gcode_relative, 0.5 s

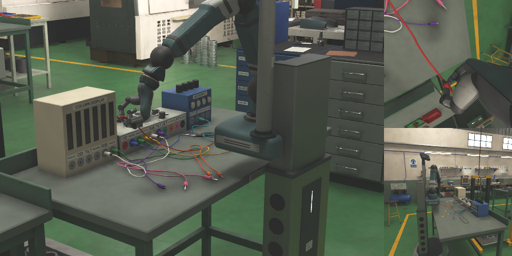R 247 528 255, 66 59 -46, -63 10 -77, 1, tips 17 34 106, 19 55 108, 6 45 62. Base. Camera -1111 1775 767, 62 -73 -28, -76 -65 0

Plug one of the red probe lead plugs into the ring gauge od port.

G91 G1 X-22.7 Y26.0 Z6.1 A1.0 B0.0 C3.1 S0.0
M100 (thumb) -1.4 -9.3 4.2
M100 (index) -2.1 5.0 6.0
M100 (middle) 0.0 0.0 -0.1
